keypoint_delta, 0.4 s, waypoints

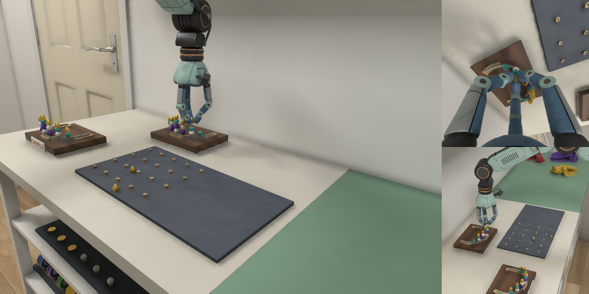R -70 218 803, 0 100 0, -100 0 8, 7, tips 0 -11 146, 11 6 146, -10 6 146. Base. Camera 303, 1 35 94, 100 -4 0

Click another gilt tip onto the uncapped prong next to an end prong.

R499502500494500502508500501t500506497i493496496m507495496 B500500500
